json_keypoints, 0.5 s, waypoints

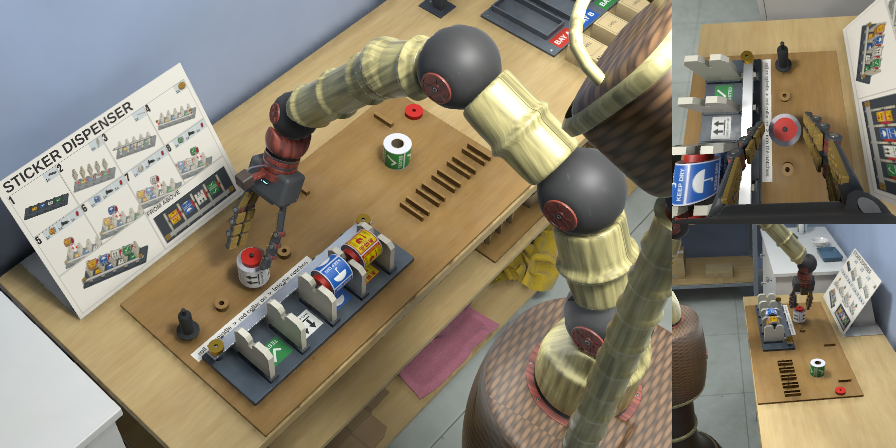R 647 98 108, 4 46 -89, 99 -10 -1, 63. Base. Camera -101 821 1492, 38 -49 -79, -80 -60 -1
{"arm": {"points": [642.4, 43.3, 214.4, 605.9, 102.4, 108.1, 688.3, 94.1, 107.5]}, "base": [0.0, 0.0, 0.000]}

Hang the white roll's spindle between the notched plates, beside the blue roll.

{"arm": {"points": [637.3, -16.7, 156.7, 605.3, 95.8, 105.6, 692.0, 86.7, 105.6]}}
